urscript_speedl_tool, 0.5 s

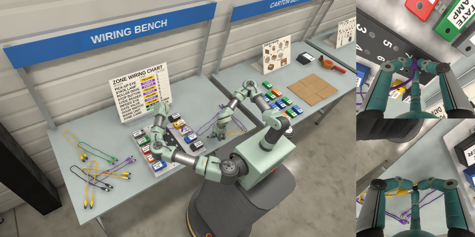R 378 1273 895, 1 100 8, -81 -4 58, 13, tips 0 -15 132, 11 6 131, -14 7 132. L -9 1255 902, 0 100 0, -99 0 -11, 15, tips 0 13 147, 14 -8 147, -14 -9 146. Base. Camera 1332, 7 77 63, 100 -9 0

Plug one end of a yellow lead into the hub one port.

speedl(in_tool([-0.161, 0.010, -0.146, -0.26, -0.51, 0.00]), a=5) # right
rq_move(255) # right
set_thumb([0.000, 0.002, -0.002]) # right
set_index([-0.003, -0.005, -0.004]) # right
set_middle([0.007, -0.003, -0.006]) # right
speedl(in_tool([-0.001, -0.001, -0.023, 0.00, 0.00, 0.00]), a=5) # left
rq_move(208) # left
set_thumb([0.000, 0.014, 0.000]) # left
set_index([0.003, -0.002, 0.000]) # left
set_middle([-0.006, -0.002, 0.000]) # left
set_base([0.000, 0.000, 0.000])
